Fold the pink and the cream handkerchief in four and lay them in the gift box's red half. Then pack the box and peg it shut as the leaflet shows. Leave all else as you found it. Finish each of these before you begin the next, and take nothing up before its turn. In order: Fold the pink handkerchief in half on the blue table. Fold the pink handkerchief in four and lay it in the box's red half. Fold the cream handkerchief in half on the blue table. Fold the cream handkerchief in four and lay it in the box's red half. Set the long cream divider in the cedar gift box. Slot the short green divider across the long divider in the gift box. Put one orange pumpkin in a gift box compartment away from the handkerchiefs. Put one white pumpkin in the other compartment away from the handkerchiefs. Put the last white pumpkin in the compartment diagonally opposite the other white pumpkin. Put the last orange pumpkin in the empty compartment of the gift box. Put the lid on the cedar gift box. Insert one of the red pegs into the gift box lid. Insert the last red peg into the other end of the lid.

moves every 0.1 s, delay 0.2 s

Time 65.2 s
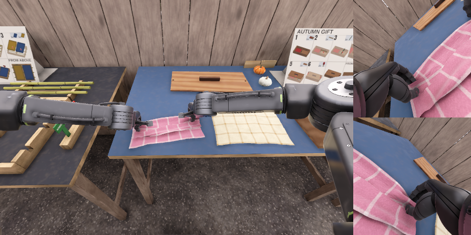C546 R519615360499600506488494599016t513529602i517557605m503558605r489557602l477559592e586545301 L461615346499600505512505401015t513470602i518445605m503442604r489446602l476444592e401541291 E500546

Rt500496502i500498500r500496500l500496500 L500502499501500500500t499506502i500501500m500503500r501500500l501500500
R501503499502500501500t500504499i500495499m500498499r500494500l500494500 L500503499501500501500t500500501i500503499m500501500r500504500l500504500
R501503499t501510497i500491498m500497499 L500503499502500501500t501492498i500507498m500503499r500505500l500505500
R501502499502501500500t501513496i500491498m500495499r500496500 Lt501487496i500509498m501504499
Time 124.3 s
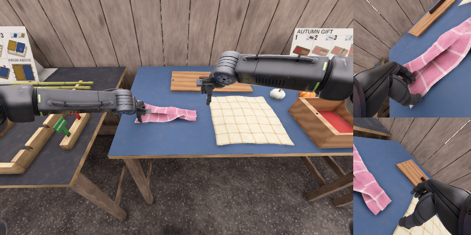C546 R532590366500600501489499599060t513503605i518576605m503576605r489576602l477577591e593533295 L462614362500600504497504400025t513477603i518442605m503440605r490442602l477440592e405542295 E500546

L500501498501500500500m500505500r500504500l500505500
Lt500496499i500504500m500504500r500504500
L500500499502500500500t500497500i500503500m500504500r500504500l500504500
L500501499l500503500
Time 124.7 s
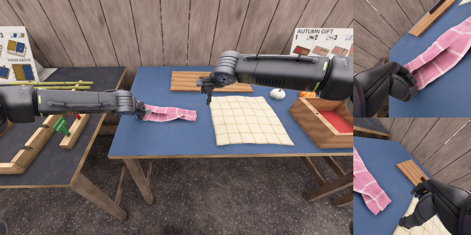C546 R532589366500600501489499599060t513503605i518576605m503576605r489576602l477577591e593533295 L462615362500600505497505400005t514464600i518449603m503445604r490446602l477445592e405542294 E500546

L500502499502500500500t500497500i499504499m500503500r500503500l500503500
Lr500503500l500503500
L499502499502500500500t500496499i500505499m500503500
Lt500494498i500505499r500502500l500502500
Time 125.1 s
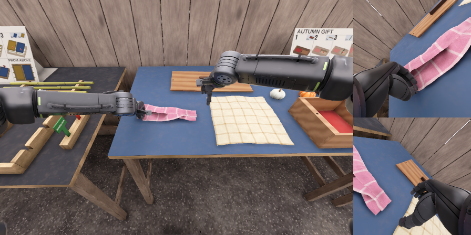C546 R532589366500600501489499599060t513503605i518576605m503576605r489576602l477577591e593533295 L462615362500600507497507400002t514464601i517450604m503449604r490450602l477448592e405543294 E500546

L499502499502500500500i500506499m500503500r500502500l500502500
L500503499502500500500t500493497i500506498
L500503498502500500500t500492497i500507498m500503499r500502500l500502500
L499503498503500500500
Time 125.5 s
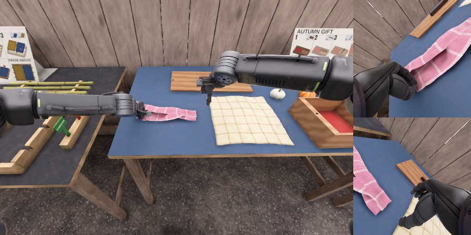C546 R532589366500600501489499599060t513503605i518576605m503576605r489576602l477577591e593533295 L462615362500600510497510400000t514464601i517451604m503451604r490453603l477451592e404544294 E500546

L499502498503500500500
L499502499503500500500t500491497i499508498m500502500r500501500l500501500
L499503499503500500500
L499503499503500500500m501503499r500501500
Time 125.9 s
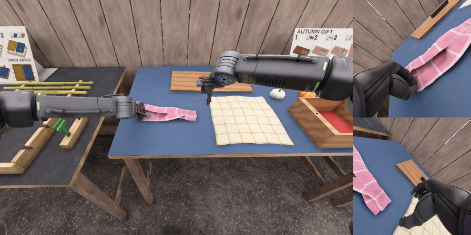C546 R532590366500600501489499599060t513503605i518576605m503576605r489576602l477577591e593533295 L462615362500599514497514401000t514463602i518451605m503452604r490454603l476453592e403545294 E500546

L500503498503500500500t500490496i500509497r500502500l500501500
Lm500504499l500502500
L500502499
hold
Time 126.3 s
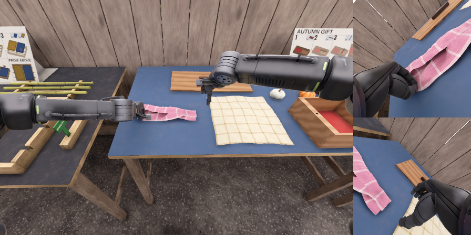C546 R532589366500600501489499599060t513503605i518576605m503576605r489576602l477577591e593533296 L462615362501598517497517402000t514463602i517451605m504453604r490456603l476454592e403546293 E500546

L500503499i499510497
hold
Lr500501500
L499503499t500490496i500510496
Lm501504499l501501500
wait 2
L500501499t500490496
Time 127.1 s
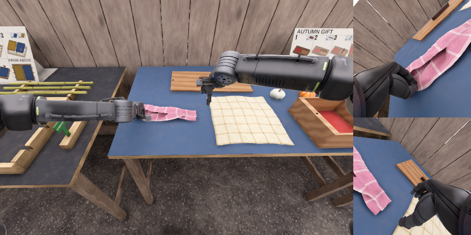C546 R532589366500600501489499599060t513503605i518576605m503576605r489576602l477577591e593533295 L462615362501598518497518402000t514462602i518451605m504454605r490457603l477456592e403546293 E500546

L501498499499500500500
L502494500498500500500i499511496
L504489500497500500500
L505485500497500500500r500501500
L505484500497500500500
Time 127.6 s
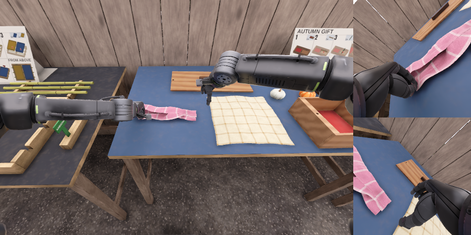C546 R532589366500600501489499599060t513503605i518576605m503576605r489576602l477577591e593533295 L463613362501599515497515401000t514460601i517454605m504455604r490457603l477456592e403544293 E500546

L505484500497500500500m500503499l500501500
L504484500496500500500
R500500499 L504484500
L504485500497500500500
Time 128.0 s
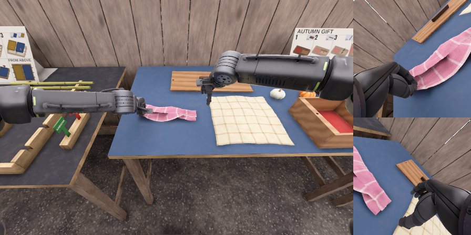C546 R532589366500600501489499599060t513503605i518576605m503576605r489576602l477577591e593533295 L465608362501599511497511401000t513460601i517453605m503456605r490458603l477457592e404541293 E500546

L504488500e505491502
L503491500
L501495499
L500497499
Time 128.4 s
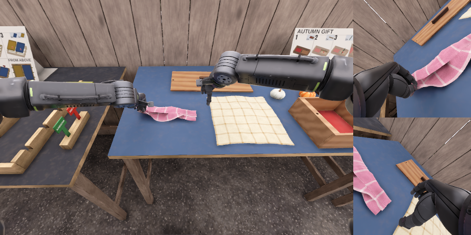C546 R532590366500600501489499599060t513503605i518576605m503576605r489576602l477577591e593533295 L466604362501600509497509400000t513460601i517453605m503456605r490458603l477457592e405538294 E500546

hold
hold
L501498499
L502495499
L504491499
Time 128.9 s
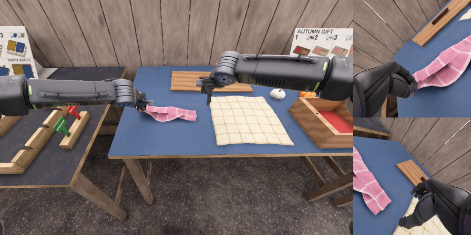C546 R532590366500600501489499599060t513503605i518576605m503576605r489576602l477577591e593533295 L466603362501600509497509400000t513460601i517453605m503456605r490458603l477457592e405537294 E500546

L505487499501500500500
L506482498
L507478498502500500500
L509474498502500500500
